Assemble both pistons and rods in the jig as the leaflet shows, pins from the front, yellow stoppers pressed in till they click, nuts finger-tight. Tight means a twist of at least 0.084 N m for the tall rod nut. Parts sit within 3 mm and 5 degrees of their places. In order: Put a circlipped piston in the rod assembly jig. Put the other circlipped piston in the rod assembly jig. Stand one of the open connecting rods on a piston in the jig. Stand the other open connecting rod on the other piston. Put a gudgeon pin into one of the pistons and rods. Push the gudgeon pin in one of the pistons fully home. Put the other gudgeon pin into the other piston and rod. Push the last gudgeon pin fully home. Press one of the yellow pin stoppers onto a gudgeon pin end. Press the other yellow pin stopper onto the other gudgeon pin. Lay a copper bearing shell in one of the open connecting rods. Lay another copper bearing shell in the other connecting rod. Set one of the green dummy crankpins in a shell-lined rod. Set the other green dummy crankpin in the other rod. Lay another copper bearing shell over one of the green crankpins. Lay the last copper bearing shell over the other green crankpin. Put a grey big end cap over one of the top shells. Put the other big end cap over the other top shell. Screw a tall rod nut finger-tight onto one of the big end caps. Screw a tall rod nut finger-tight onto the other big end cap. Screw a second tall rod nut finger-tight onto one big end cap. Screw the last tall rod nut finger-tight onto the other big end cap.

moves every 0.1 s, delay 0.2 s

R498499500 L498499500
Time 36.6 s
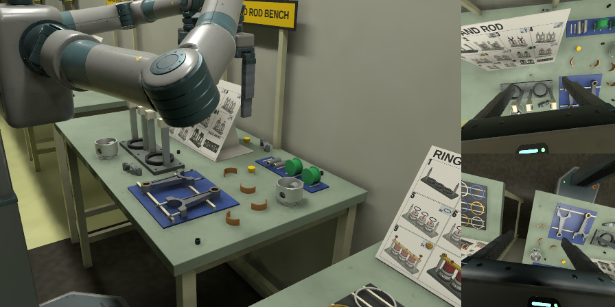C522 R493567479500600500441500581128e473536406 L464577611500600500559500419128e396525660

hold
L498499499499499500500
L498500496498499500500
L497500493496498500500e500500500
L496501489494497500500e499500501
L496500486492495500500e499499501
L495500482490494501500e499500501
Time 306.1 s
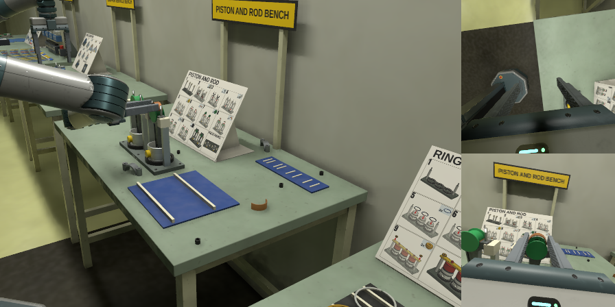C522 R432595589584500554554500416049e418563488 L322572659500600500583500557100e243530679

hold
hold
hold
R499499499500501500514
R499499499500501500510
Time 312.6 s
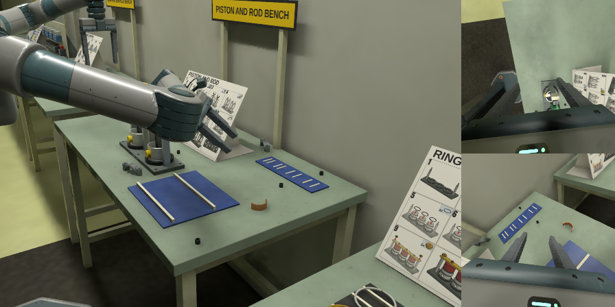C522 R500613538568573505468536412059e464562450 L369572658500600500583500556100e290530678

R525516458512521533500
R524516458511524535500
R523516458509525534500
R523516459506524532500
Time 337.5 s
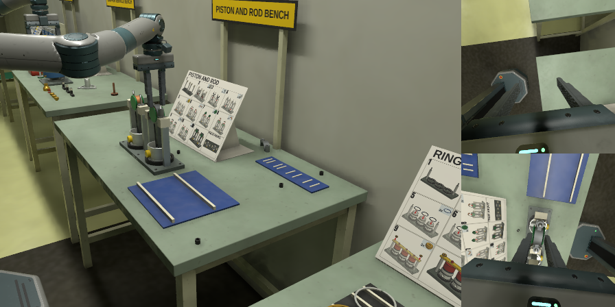C522 R433596590500600500416500446034e397541513 L297572704500600500583500556100e218529723

R499490499
R499481499
R499471499
R499466498
R499467499
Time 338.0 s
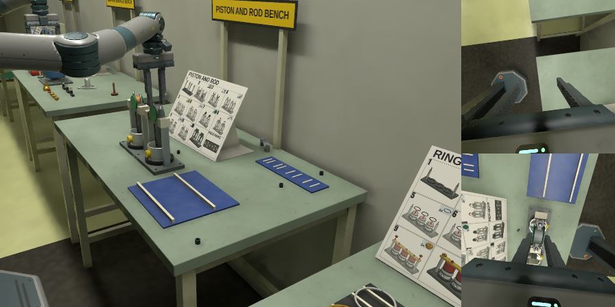C522 R433593590500600500416500446034e397539513 L297572704500600500583500556100e218529723

R499473499e500483507
R499482499e501488507
hold
hold
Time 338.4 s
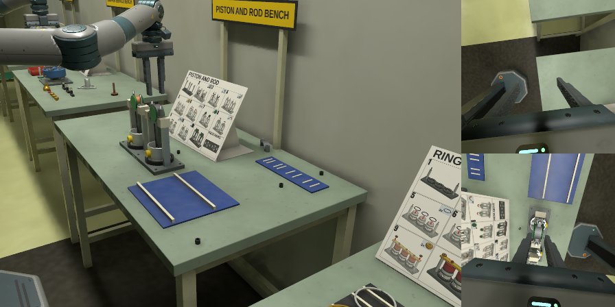C522 R433584590500600500416500446034e397535514 L297572704500600500583500556100e218529723

hold
hold
hold
B504497500
B511492500
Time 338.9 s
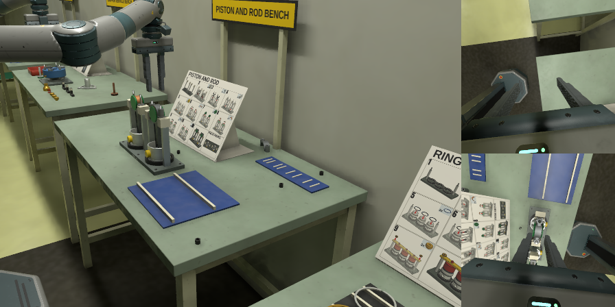C522 R433582590500600500416500446034e397533514 L297572704500600500583500556100e218529723

B519487501
R504502498 B527482501
B534476500
B540471500
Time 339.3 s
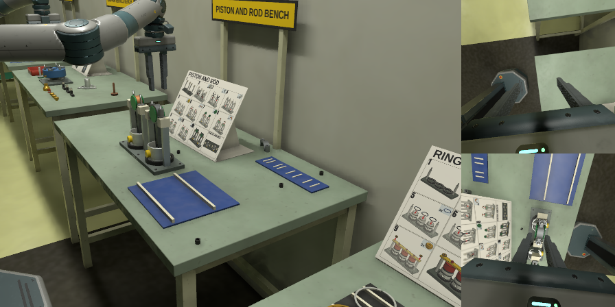C522 R439582590501600500416500446034e405534515 L302572704500600500583500556100e226529723

B545468500
B549466500
B552464500
B554462501
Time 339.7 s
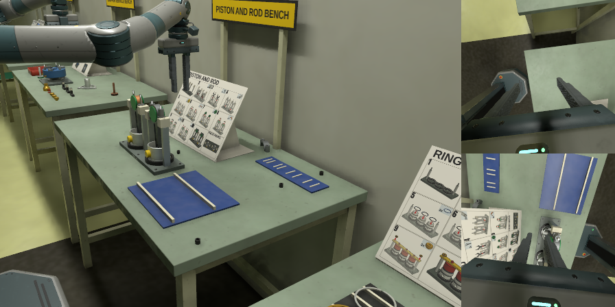C522 R457582589500600500416500446034e421534513 L321572703500600500583500556100e242529722

B555461501
B554462500
B552464500
B548466500
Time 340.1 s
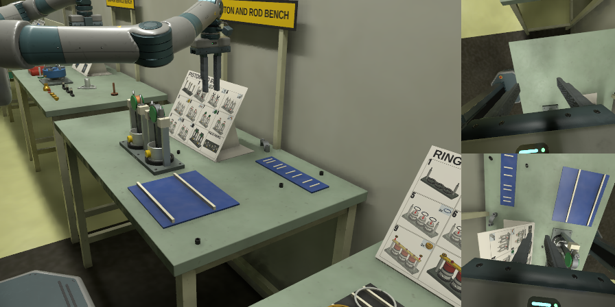C522 R488582588500600500416500446034e455533512 L351572702500600500583500556100e275529721

B544469501
B538473500
B532478500
B524483500
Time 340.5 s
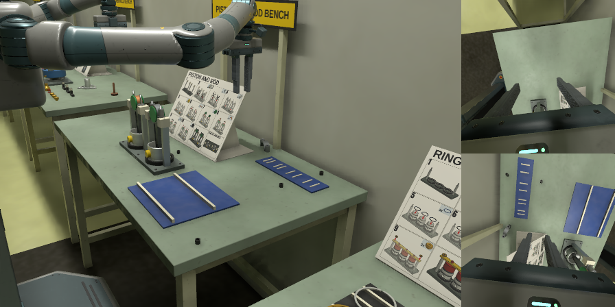C522 R512583587500600500416500446034e478533511 L375572701500600500582500557100e297529720

B517488501
B509494500
hold
hold
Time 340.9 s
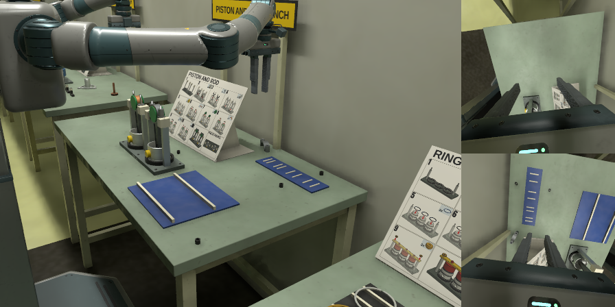C522 R523583586500600500416500446034e486533511 L386572700500600500582500557100e306529720

hold
hold
hold
hold
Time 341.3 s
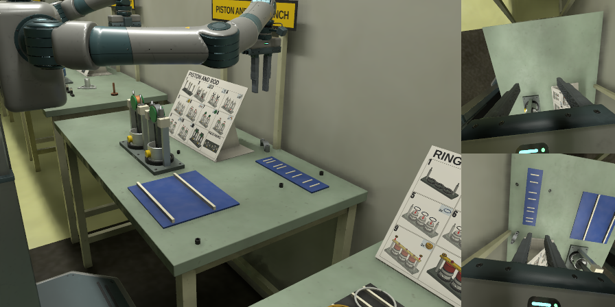C522 R522582587501600500416500446034e487533511 L386572700500600500582500557100e307529720

hold
hold
R498500499
R499508497502501500500
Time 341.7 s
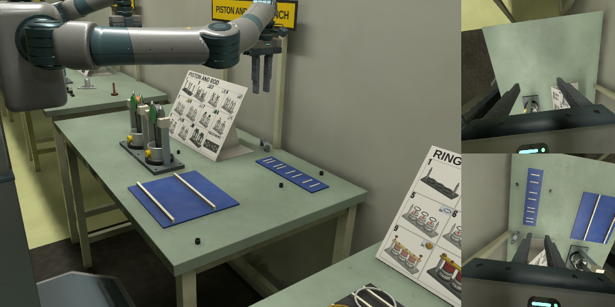C522 R523583587500600500416500446034e487533511 L387572700500600500583500557100e307529720

R500519496504503501500
R502533494508506502500
R503546493513509503500
R505559497519514505500
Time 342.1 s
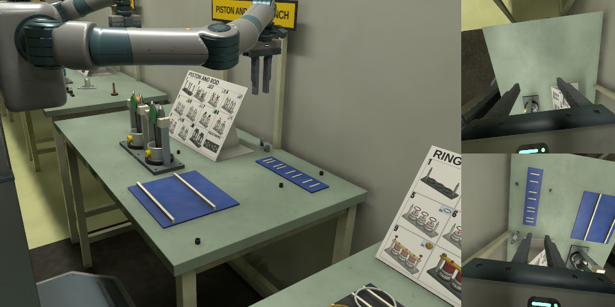C522 R523585586500600502415501447034e487537509 L386572701500600500582500557100e307529720

R508568504524517507500
R515567518526520509500
R522561532527520511500e492546498
R524549543523517510500e494539518
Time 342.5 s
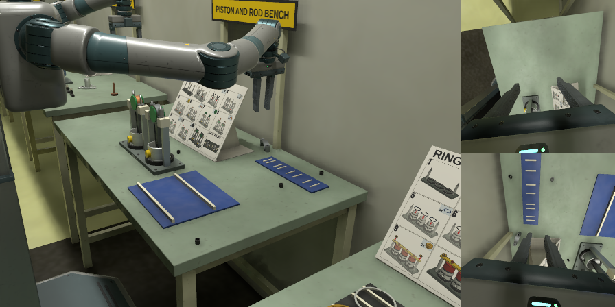C522 R524600586497598517410504458034e486547500 L386572700500600500582500557100e307529720

R522538547519514508500e496531529
R517528547513509505500 L499500500
R512522544509506503500
R508518542
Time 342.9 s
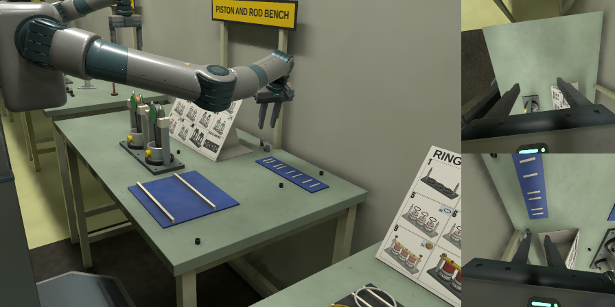C522 R532619599491590544403501477034e484561504 L387572700500600500582500557100e307529720

R504517541
R502519538501501500500
R500521534
R500521526
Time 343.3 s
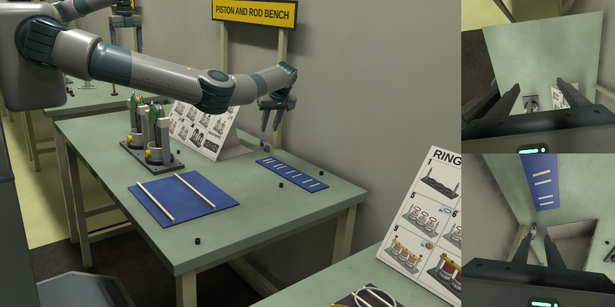C522 R534625611490587549402500481034e483565517 L386572700500600500582500557100e307529720

R500518518
R500512510
R499506504
hold
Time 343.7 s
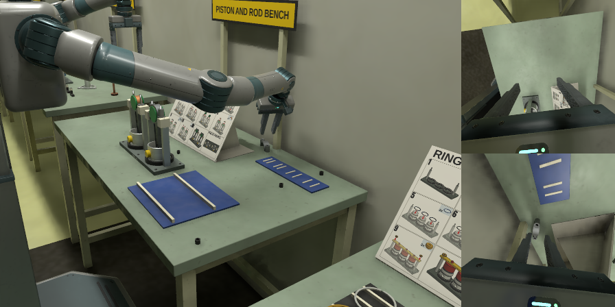C522 R535631620490587549402500481034e481567526 L386572701500600500582500557100e307529720

hold
hold
hold
hold
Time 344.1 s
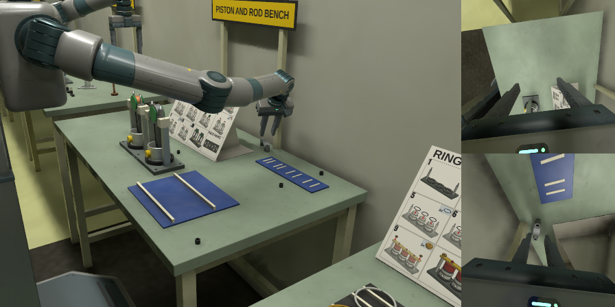C522 R534633621491587549402500481034e481567526 L386572700500600500582500557100e307529720

R499505502500500500497
R499511505500500500507
R499519509
R500524511
R500526511
R499524511
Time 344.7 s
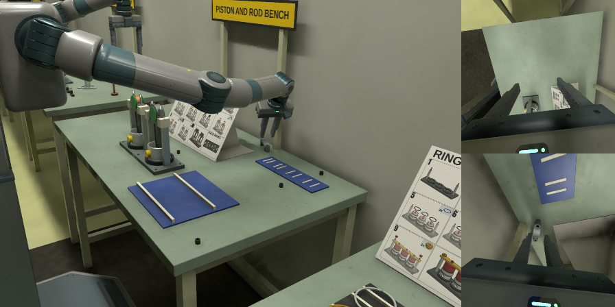C522 R534636623490587549402500481031e480569531 L386572700500600500582500557100e307529720

R499519508
R499514506
R499509503
hold
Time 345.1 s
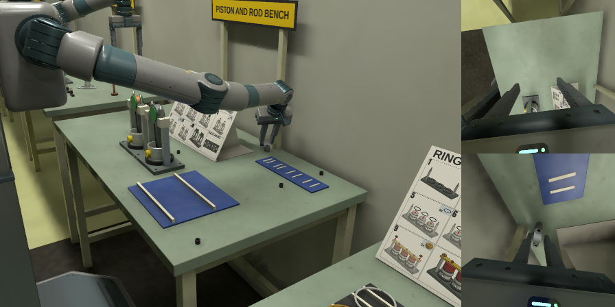C522 R535643626490587549402500481031e478571536 L386572701500600500582500557100e307529720

hold
hold
hold
R498498498500500500469
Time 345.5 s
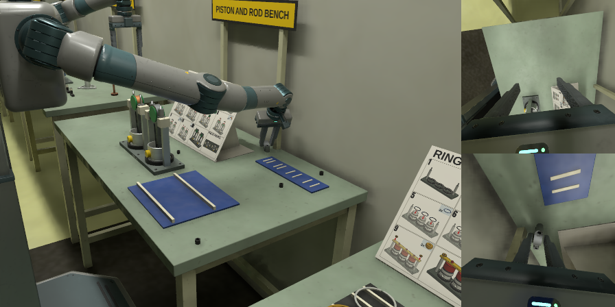C522 R535646627491587549402500481031e477571539 L386572700500600500582500557100e307529720

hold
hold
hold
hold
hold
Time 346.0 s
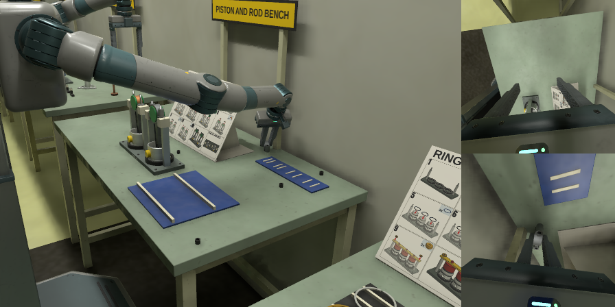C522 R534646627490587549402500481022e477571539 L386572700500600500582500557100e307529720

hold
hold
R499498498
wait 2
R499490493
R499482488
R499472481e508491471
R498467477e509489466
R498464473501500500500e510487463
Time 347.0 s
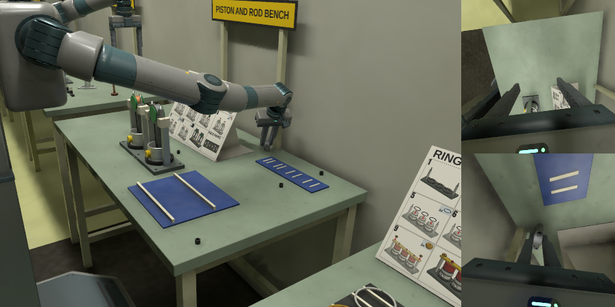C522 R535644626491587548402500481022e478571536 L386572701500600500582500557100e307529720

R497464472
R497464471
R496465471
R495466470
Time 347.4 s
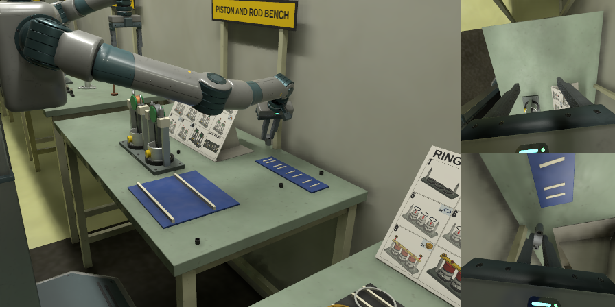C522 R535634619491587549402501482022e481568524 L386572700500600500582500557100e307529720

R493467468
R490468464500499500500
R486468459500498500500
R480466452500497500500
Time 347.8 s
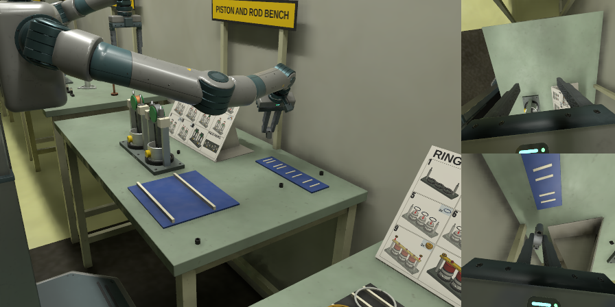C522 R533623609491587549402501482022e483564509 L386572700500600500582500557100e307529720

R476461446500496501500e496483444
R475450447500495501500
R476438454500494501500
R476428470500494501500
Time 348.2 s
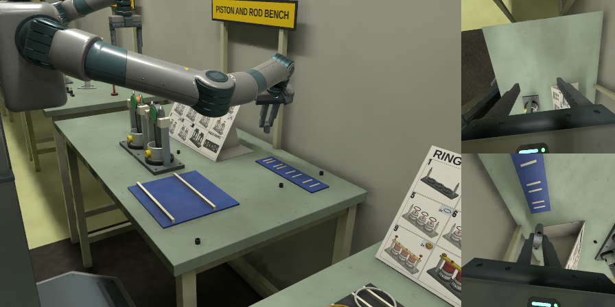C522 R529615597491587549402501480022e483561497 L387572700500600500582500557100e307529720

R473425487500493501500
R460433503500493500500
R444446515500493500500e503480500
R430462522499493500500e502487501
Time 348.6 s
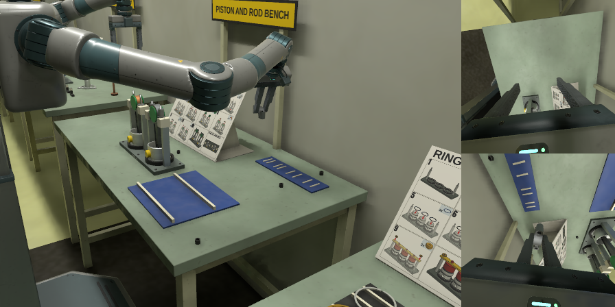C522 R522595585488587548403501474022e482552485 L387572700500600500582500557100e307529720

R421474525500492500500e502492503
R416484526500492501500
R415490527500492501500
R415493528500492501500
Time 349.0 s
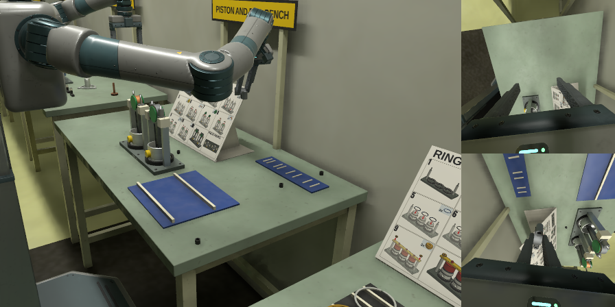C522 R501581592485587546406501466022e483547484 L386572700500600500582500557100e307529720

R414494528501492501500
R414495528501492501500
R414495528501492501500
R414495528501493501500
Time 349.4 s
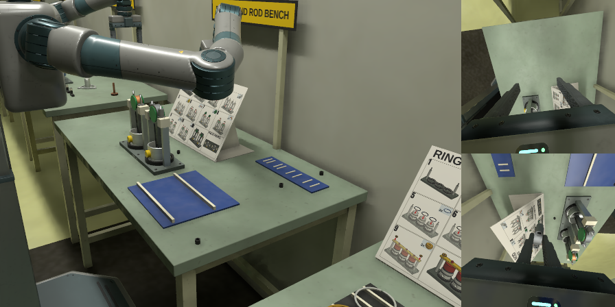C522 R479579599481587545408501460022e484547488 L387572700500600500582500557100e307529720

R414495528501493501500e507498548
R415495528501494501500
R416495527500494501500
R419496526500494501500
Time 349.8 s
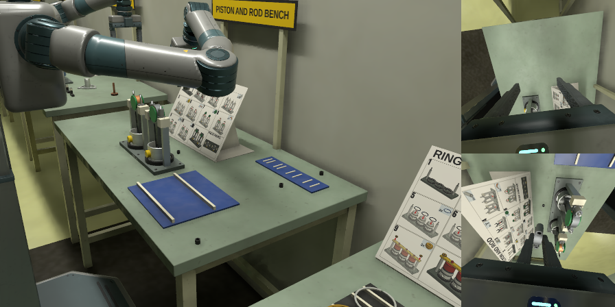C522 R450578608478587544412501453022e486547504 L386572700500600500582500557100e307529720

R423498525500495501500
R430501524501496501500
R439504523501497501500
R452510520
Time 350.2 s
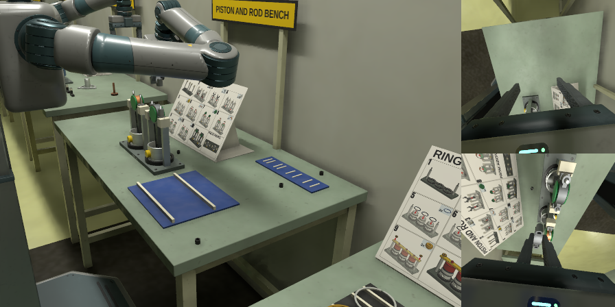C522 R425577616475587542415501448022e486546524 L386572701500600500582500557100e307529720

R465514518
R480517513
R492516509
R499511505
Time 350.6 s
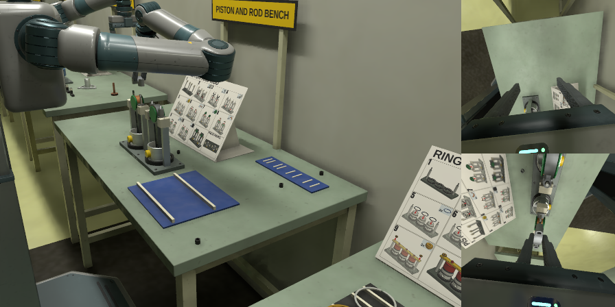C522 R411580623474587542416500446022e483548537 L386572701500600500582500557100e307529720

R501506501
hold
hold
hold
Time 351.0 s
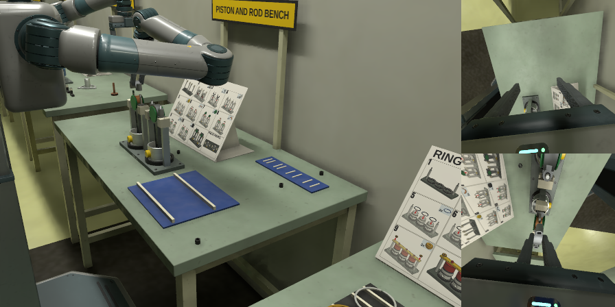C522 R410584625473587542416500446022e483551538 L387572700500600500582500557100e307529720

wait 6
R500499499
hold
hold
R500500499501500501500
R499502498503500502500
R499503498504500502500
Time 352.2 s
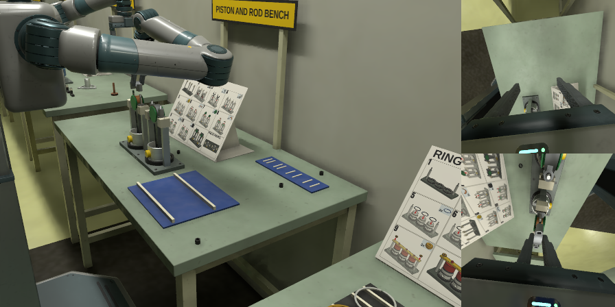C522 R410585625473587542416500446022e483551537 L386572701500600500582500557100e307529720

R499504498505500503500
R499504498
R500505498503500502500
R500506498
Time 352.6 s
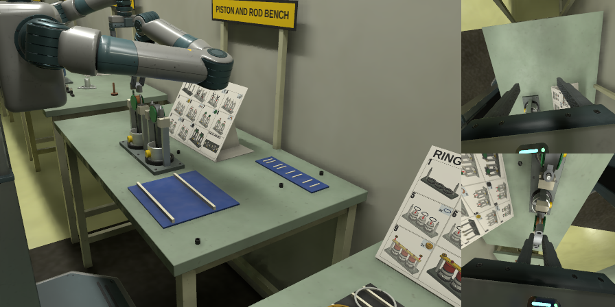C522 R410586625471585545416500446022e483555534 L386572700500600500582500557100e307529720

R499506499
R499507499
R499507499
R500506498
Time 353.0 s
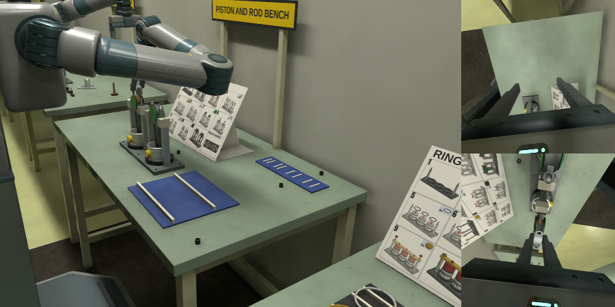C522 R410588625470583546416500446022e483557533 L386572701500600500582500557100e307529720

R500506498
R500506498
R500506498
R500506498
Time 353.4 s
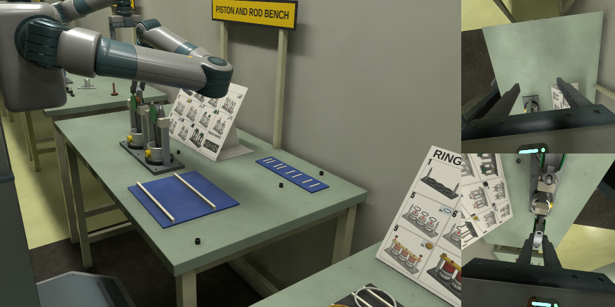C522 R410590625470583546416500446022e483558532 L386572701500600500582500557100e307529720

R499506498
R499507498
R499507498
R500507499
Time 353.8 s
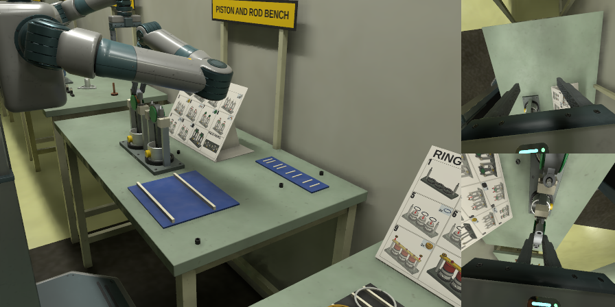C522 R410592625470583546416500446022e482560532 L386572701500600500582500557100e307529720

R500506499
R500506499
R499506498
R499505498
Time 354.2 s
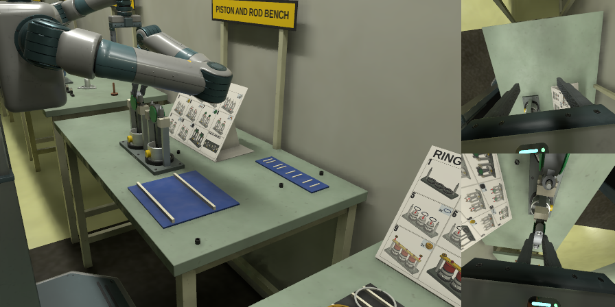C522 R410595625470583546416500446022e482562531 L386572701500600500582500557100e307529720

hold
hold
hold
hold
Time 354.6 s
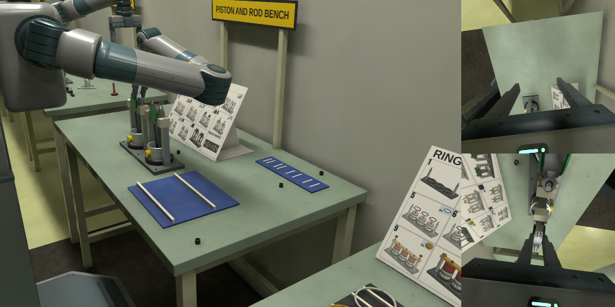C522 R410597625470583547416500446022e482563531 L386572701500600500582500557100e307529720

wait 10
R500500499500500500514 L500499498500500500460
L500499498500500500460
L500499498500500500460
L499499498500500500471
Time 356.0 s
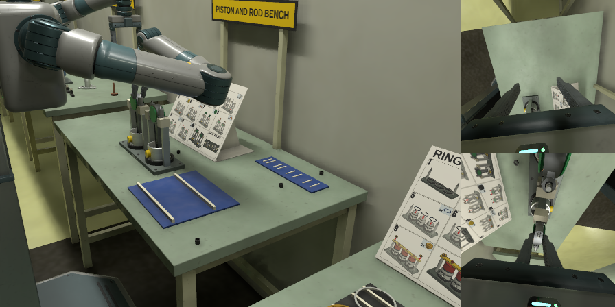C522 R410597625470583546416500446036e482563531 L386572700500600500582500557070e307529720

hold
hold
hold
R499493498 L503501494
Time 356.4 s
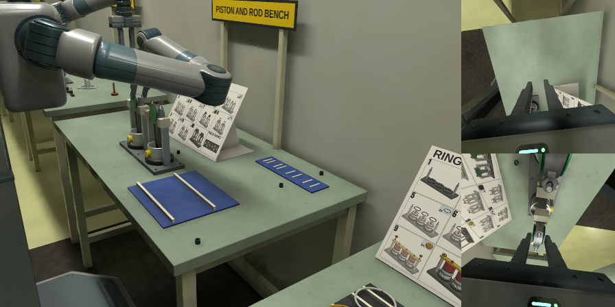C522 R410597625470583546416500446036e482563531 L386572700500600499582500557030e307529720

R500484498 L508506487500501500500
R504473493500500499500 L515513477500503500500
R510464487499500499500 L522519467500504500500
R522462474497500497500 L529526457501506500500
R535466460494500497500 L535531448500508500500
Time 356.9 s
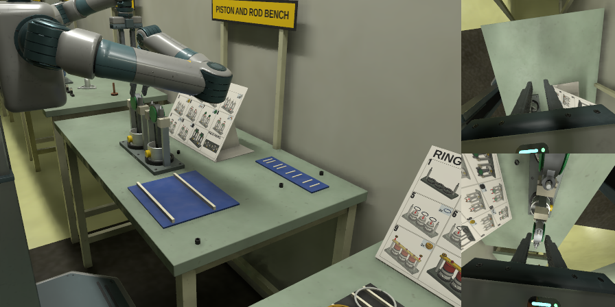C522 R411592625471584546416500446036e483559530 L389575697500600499583500555030e312530720

R546474447492500495500 L539536441500511500500
R553482439491500495500 L542538436500512500500e567517491
R556487435489500494500 L543540434500513499500e571518486
R558490433488500493500 L544540434500514499500e571519483
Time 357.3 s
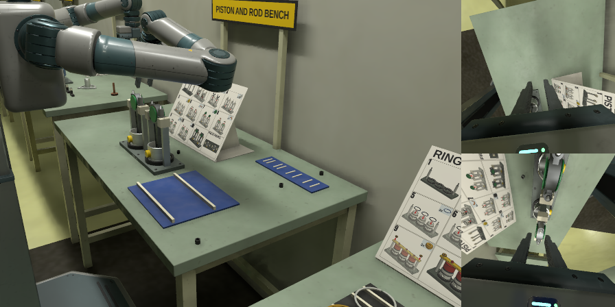C522 R419583616473586543416500446036e486551522 L398583685500600500587500549030e324533720

R559491432487500492500 L544541434500515499500
R559492431486500492500 L544541434499515499500
R559491431486500492500 L544541434499515499500
R559491431486500491500e489480447 L543541434499515499500
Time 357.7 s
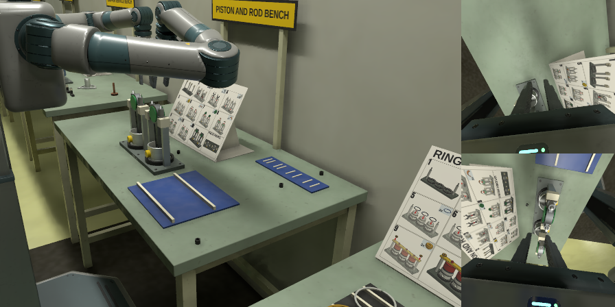C522 R437580596480592533416500446036e486543502 L412595665499600500593500536030e345538716

R560491432486500491500 L543541435500515499500
R560491432486500491500 L543541435500515499500
R558491434487500492500 L542541437500513499500
R555491437488500493500 L541540440500512499500e554525452
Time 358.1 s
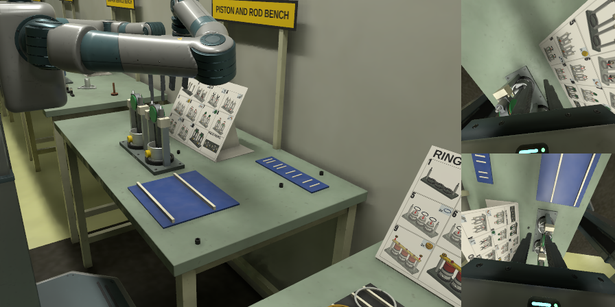C522 R456577576488597520416501446036e484537484 L426608646499600500598501521030e367546706

R550492442489500494500 L537539446500510499500e546523454
R545493448491500495500 L531539453500508499500
R538493455493500496500e488492476 L524538464500506499500
R532494463494500496500e489489478 L517537474
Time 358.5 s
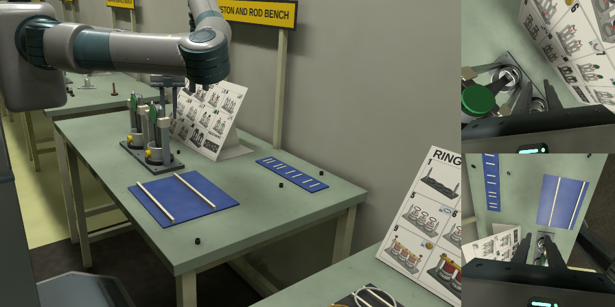C522 R476575555496600507416500446036e478534469 L441622625499600500600501507030e388556688

R525494470e491490484 L510532485
R519495477497500497500e493493488 L505527492
R512497485498500498500e495495491 L501519497
R507498492e498499496
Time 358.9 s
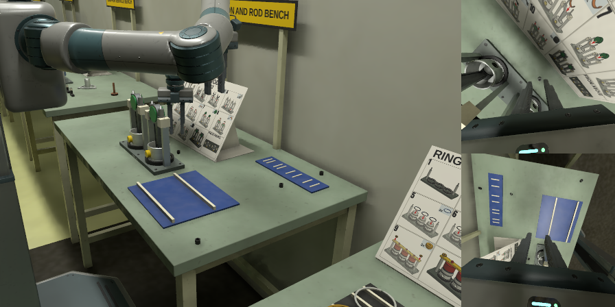C522 R486573544499600502416500446036e475531462 L447634617499600500600501503030e392562682

Re500500500 L499504500
R500499499
hold
hold
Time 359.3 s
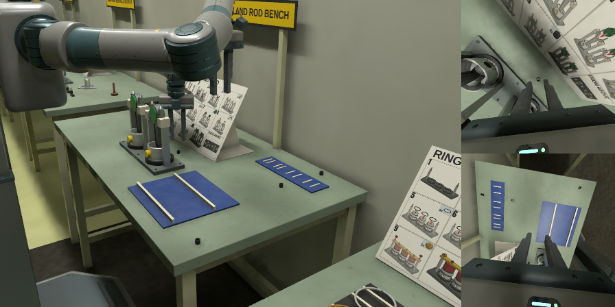C522 R489573541500600500416500446036e474530461 L447637616500600500600500503030e392564681

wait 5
R497499502 L498500501
L498500502
hold
R498498502
